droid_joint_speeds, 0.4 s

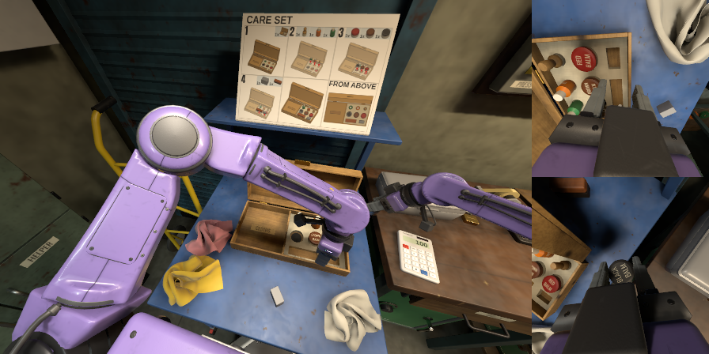R joints 122 52 46 95 -48 -49 -8, 602 -237 912, 34 37 -86, 74 -68 0, 44. L joints 125 -2 60 99 -35 -70 -1, 387 -79 899, 1 0 -100, -98 21 -1, 48. Torso joints 692. Base. Camera 130 22 1413, 69 20 -69, 27 -96 0

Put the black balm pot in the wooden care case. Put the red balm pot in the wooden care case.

[0.13, 0.37, 0.05, 0.51, 0.02, -0.27, -0.33, 0.60, 0.09, 0.33, 0.06, 0.64, -0.29, 0.12, -0.32, 0.52, -0.002, 0.000, 0.000, 0.000]
